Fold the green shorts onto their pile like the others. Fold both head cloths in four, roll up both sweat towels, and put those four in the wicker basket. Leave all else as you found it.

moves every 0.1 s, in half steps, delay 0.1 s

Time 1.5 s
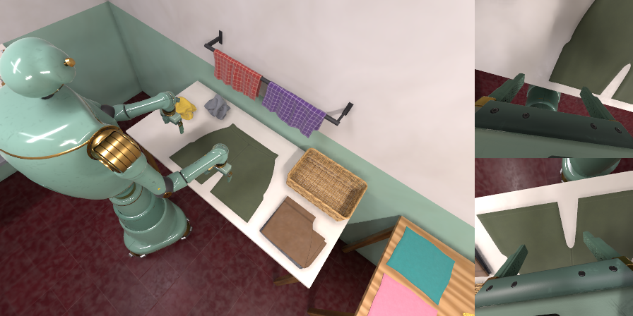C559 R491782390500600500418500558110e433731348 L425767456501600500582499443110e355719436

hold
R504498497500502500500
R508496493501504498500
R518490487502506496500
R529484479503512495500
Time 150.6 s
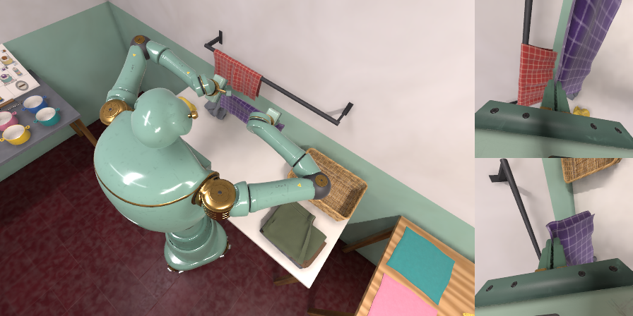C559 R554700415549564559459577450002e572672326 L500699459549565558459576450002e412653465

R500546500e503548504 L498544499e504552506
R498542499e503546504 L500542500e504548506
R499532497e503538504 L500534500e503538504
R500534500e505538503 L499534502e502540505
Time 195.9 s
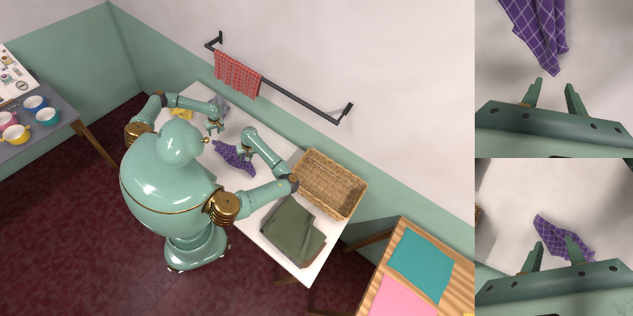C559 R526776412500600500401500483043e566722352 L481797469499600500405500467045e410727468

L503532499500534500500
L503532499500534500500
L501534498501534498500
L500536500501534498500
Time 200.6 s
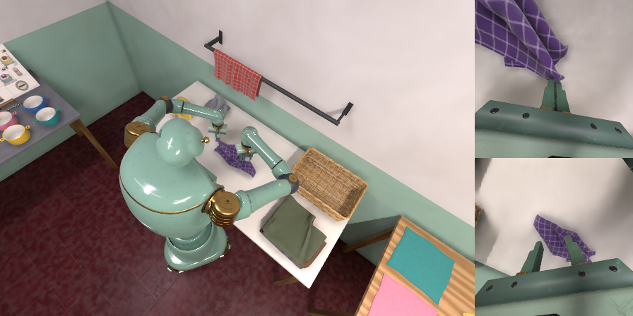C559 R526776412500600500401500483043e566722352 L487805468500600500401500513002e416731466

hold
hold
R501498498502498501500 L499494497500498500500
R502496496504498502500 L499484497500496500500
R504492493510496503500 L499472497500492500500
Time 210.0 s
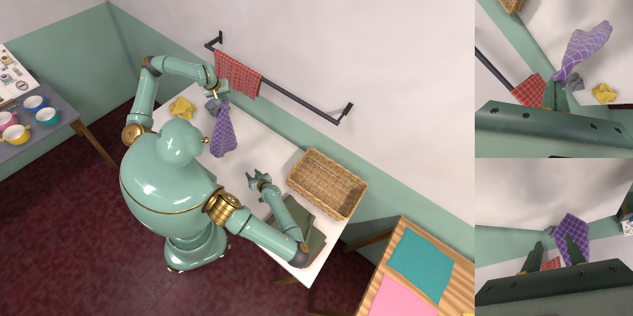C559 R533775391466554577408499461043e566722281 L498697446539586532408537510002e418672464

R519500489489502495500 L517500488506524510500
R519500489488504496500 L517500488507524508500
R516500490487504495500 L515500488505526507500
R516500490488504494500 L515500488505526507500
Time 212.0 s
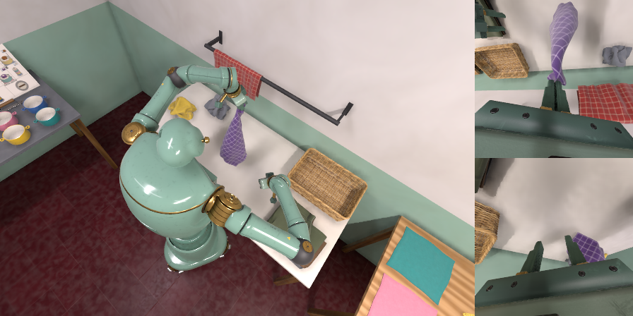C559 R551777381486587547404499473043e569718284 L517698433534593517456499590002e444680458

R513502493488502496500 L515502488505526507500
R513500493487502498500 L515502488506526505500
R513500493487504498500 L514500489506526505500
R512500495488504496500 L514500489506526505500
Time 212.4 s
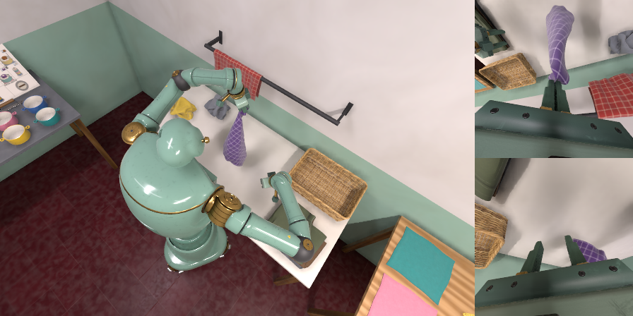C559 R554777379488591539403498476043e570719287 L520699431532594515475493597002e449682456

R513500493487504495500 L514502489504526504500
R513500493487504495500 L514502489504526506500
R510500494488504496500 L514502489505526507500
R510500494488504496500 L513502488506526505500e513498488
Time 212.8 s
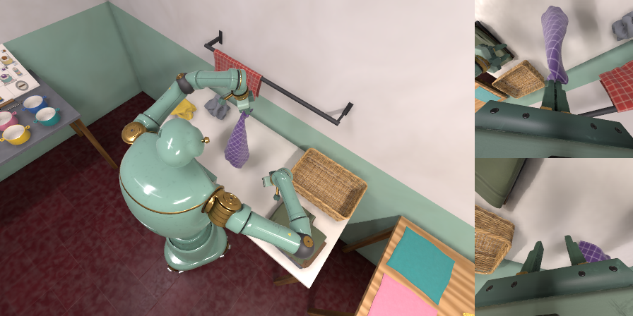C559 R557778378492595531402499479043e571719290 L524699429530595512495489599002e453684453

R510500494488502496500 L513502488506526505500
R509500496488502496500 L513502488506524505500
R509500496487504498500 L513504491504524504500
R508500497490504497500 L511502492504522504500
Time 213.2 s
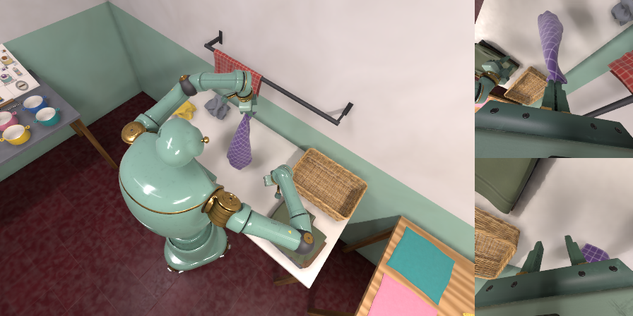C559 R559778377495597522402500481043e572720293 L527700426528596511515485598002e457684450

R506500496492502498500e503502508 L507500495503516504500e507494490
R504500497 L503500495501510503500e500488496
R501500498496500498500e504498504 L502500496502506501500
L501498498500504500500
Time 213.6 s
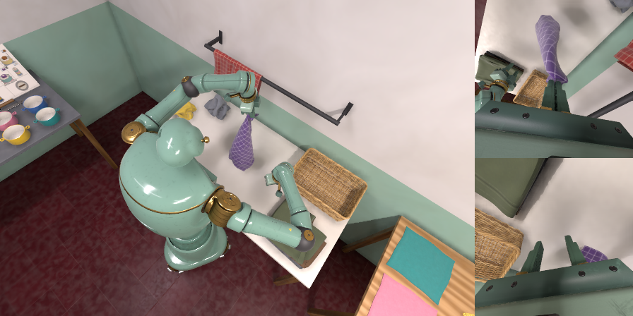C559 R560778376496598518402500483043e572721295 L529701425526596510526483595002e458683449

hold
R498500499 L498500499
hold
hold
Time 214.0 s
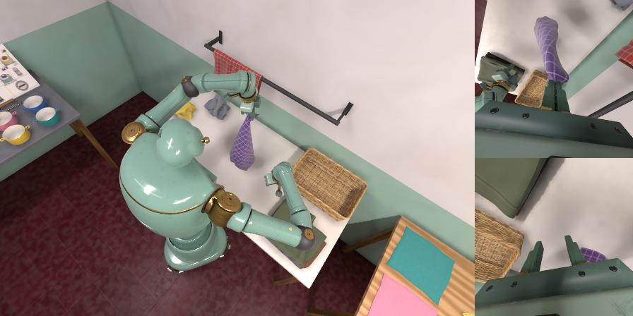C559 R561778376497599517402500483043e573720296 L529700425526596509527483595002e458683449

hold
hold
hold
hold
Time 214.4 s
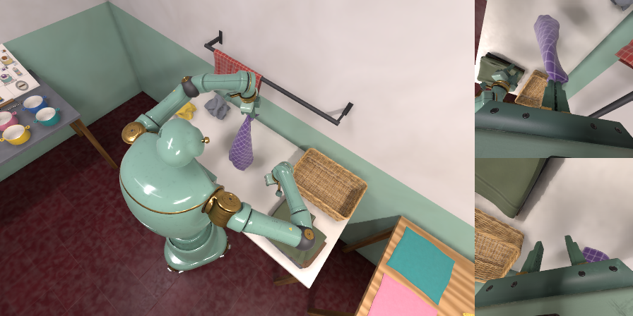C559 R561778376497599517402500483043e573720296 L529700425526596509527483595002e458683449

hold
hold
hold
hold
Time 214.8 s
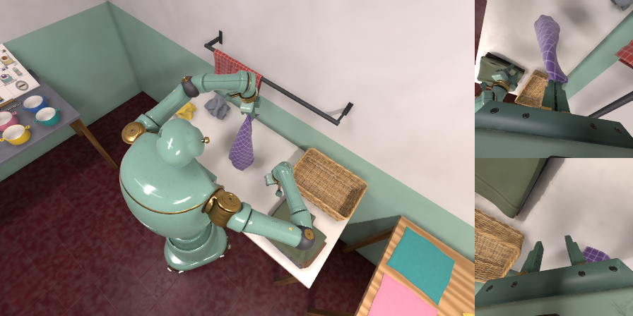C559 R561778376497599517402500483043e573720296 L529700425526596509527483595002e458683449

hold
hold
hold
hold
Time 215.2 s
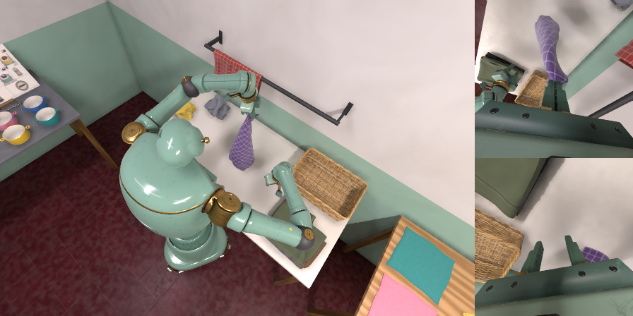C559 R561778376497599517402500483043e573720296 L529700425526596509527483595002e458683449

hold
hold
hold
hold
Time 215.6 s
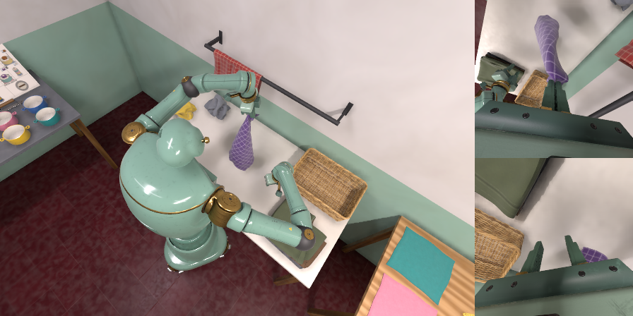C559 R561778376497599517402500483043e573720296 L529700425526596509527483595002e458683449

hold
hold
hold
hold
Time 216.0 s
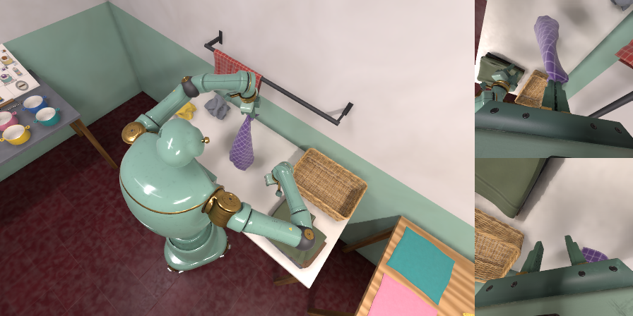C559 R561778376497599517402500483043e573720296 L529700425526596509527483595002e458683449

hold
hold
hold
hold
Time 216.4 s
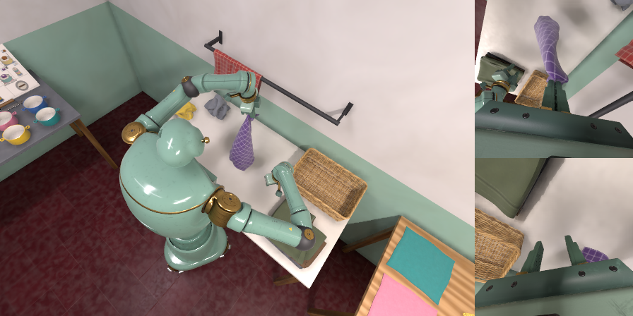C559 R561778376497599517402500483043e573720296 L529700425526596509527483595002e458683449

hold
hold
hold
hold
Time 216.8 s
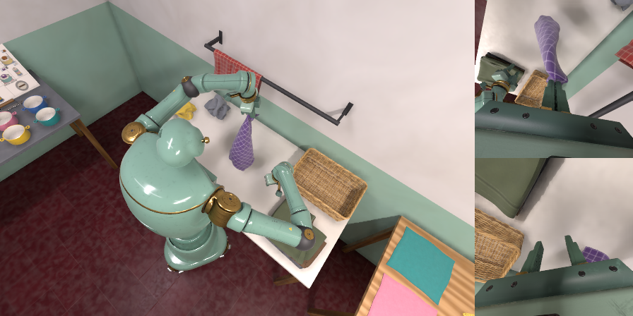C559 R561778376497599517402500483043e573720296 L529700425526596509527483595002e458683449

hold
L500498500502502501500
L500498500502504501500
L500500500502506501500
L502502501504510502500
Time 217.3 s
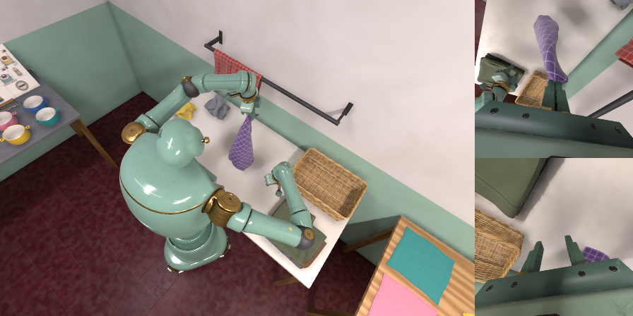C559 R561778376497599517402500483043e573720296 L529700425526596510529483594002e458683449

L504500502504514502500
L505500503505516503500
L505500503505518503500e502498496
L504500502506518501500
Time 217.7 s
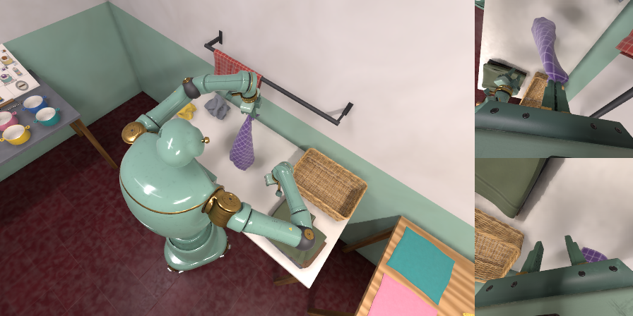C559 R561778376497599517402500483043e573720296 L530701426525596510540480590002e459684448

L504500502506518501500
L505500503505520503500
L505500503505518503500
L505502503506518501500
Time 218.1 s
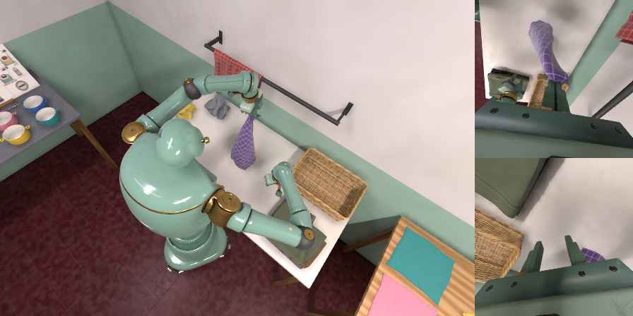C559 R561778376497599517402500483043e573720296 L531701426525596510553477582002e460685447

L505502503506518501500
L504500502505518503500
L504500502505518503500
L505500503505518503500
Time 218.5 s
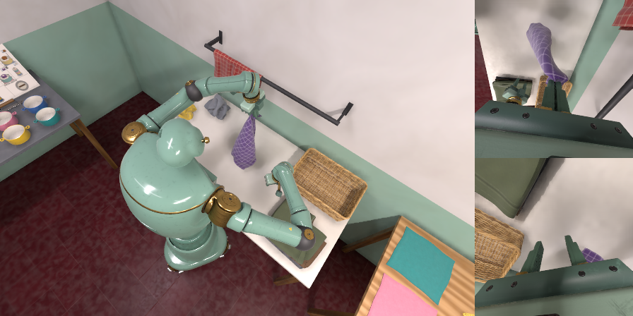C559 R561778376497599517402500483043e573720296 L533701427525596511564475573002e462687446

L504500502505514503500
L502500501504510502500
L502500501503508499500
L502500501502506501500
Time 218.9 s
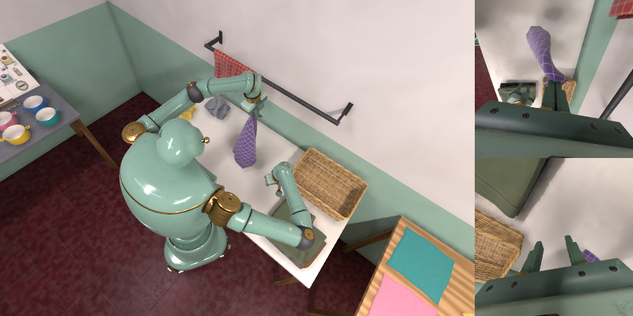C559 R561778376497599517402500483043e573720296 L534702427525596512571474565002e463688445

L500504500
L498508499
L496516498
L494524499
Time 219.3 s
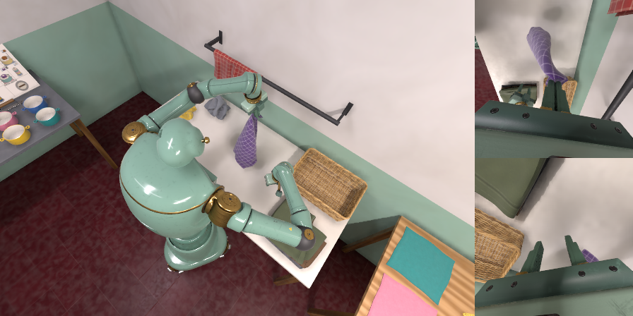C559 R561778376497599517402500483043e573720296 L534703428524596512572474564002e463689446

L492534498
L490540497
L486540497
L481538497499500502500
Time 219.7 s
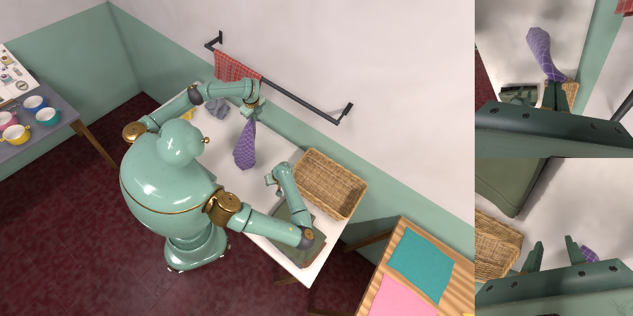C559 R561778376497599517402500483043e573720296 L532711427525596512572473564002e461696449

L477536497498500504500
L472534497497500505500
L466532496
L462532496498500504500
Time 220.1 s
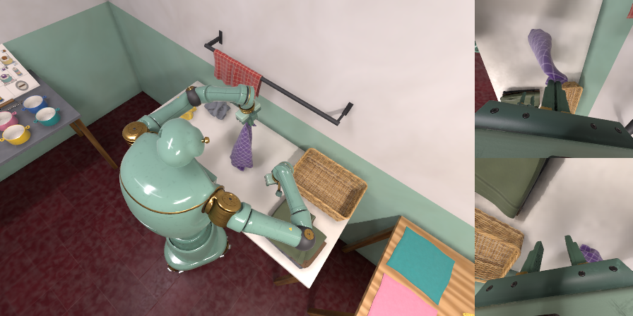C559 R561778376497599517402500483043e573720296 L527719427523597511573476564002e457701453

L461530498498500504500
L460530500497500505500
L460530500
L460528500498500504500
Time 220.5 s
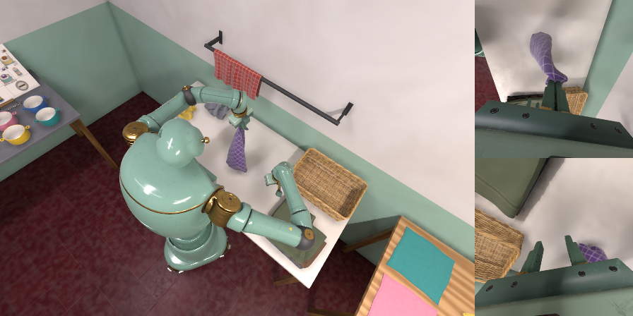C559 R561778376497599517402500483043e573720296 L518726427520597510573478565002e451705458

L463530502497500505500
L465530503497498505500
L465530503498494504500
L464530504498494504500
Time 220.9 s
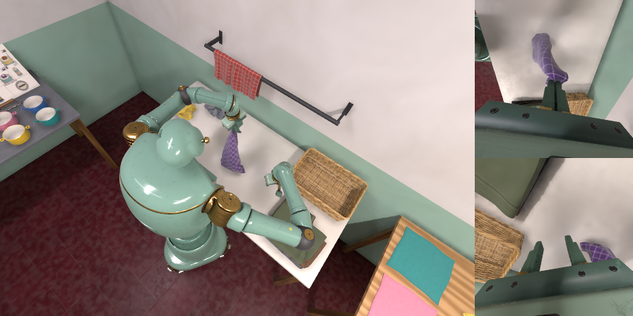C559 R561778376497599517402500483043e573720296 L510733427518598509573481566002e445709462

L464530504497494505500
L464532504497494505500
L465532507498496504500
L465530507498494504500
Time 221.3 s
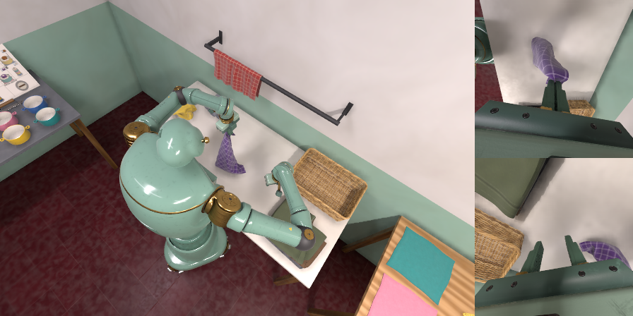C559 R561778376497599517402500483043e573720296 L502740428515599508570484569002e438713464

L463528506500494504500
L462528508499494506500
L464530509497494505500
L466530510498494504500
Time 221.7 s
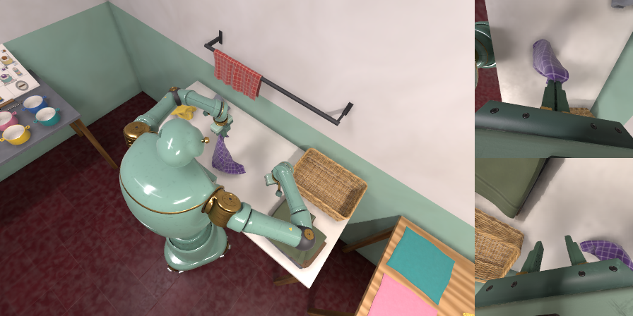C559 R561778376497599517402500483043e573720296 L495747430511599507567487573002e431717467

L465530511498494504500
L467528512498494504500e464528504
L467528512498494504500
L466528514498492504500
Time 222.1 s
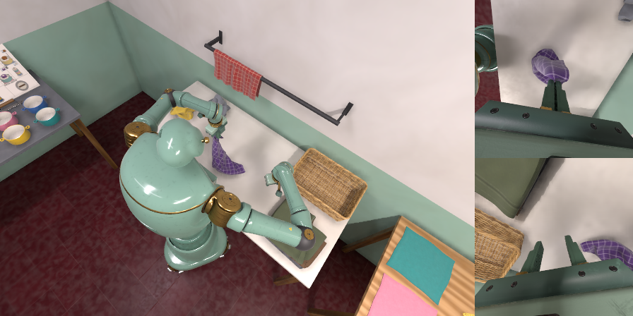C559 R561778376497599517402500483043e573720296 L488753433509599506564489576002e425721468

L466528514496490503500
L466526514496490503500
L465526516498490504500
L465526516498490504500
